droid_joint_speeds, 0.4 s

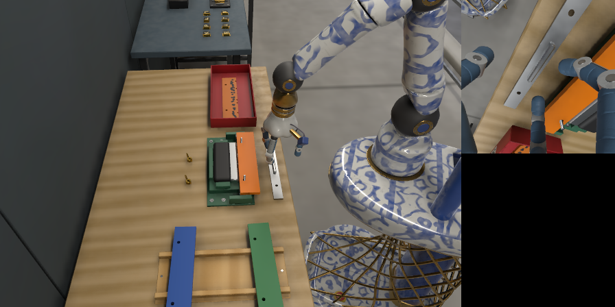R joints -24 9 -5 129 2 40 -5, 385 114 63, 4 2 -100, 92 39 4, 71, tips 0 -62 147, 30 17 146, -30 17 146. Torso joints 521. Base. Camera 237 869 822, 25 -66 -71, -94 -35 -1

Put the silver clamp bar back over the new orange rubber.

[0.00, 0.00, 0.00, 0.04, 0.00, -0.08, 0.00, 0.62, 0.000, 0.023, 0.000, 0.002, 0.000, 0.005, -0.001, 0.000, 0.005, 0.000, 0.000, 0.000, 0.000]
